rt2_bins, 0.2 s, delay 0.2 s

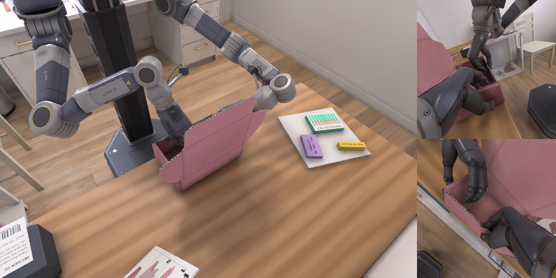R 499 -14 44, -19 0 -98, 96 21 -18, 0, tips 15 38 124, 21 51 125, 4 49 123, -12 46 121, -28 50 109. L 527 113 48, -38 -29 -88, -2 95 -31, 46, tips 15 -21 124, 21 -79 125, 4 -85 126, -12 -85 122, -27 -79 109. Base. Camera 948 -236 639, -51 38 -77, 57 82 2

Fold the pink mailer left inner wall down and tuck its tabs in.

0 128 128 128 128 128 128 255 128 128 128 128 128 128 128 128 128 128 128 128 128 128 128 128 129 124 144 131 126 142 128 127 128 128 128 128 128 128 128 128 128 128 128 128 128 128 128 128
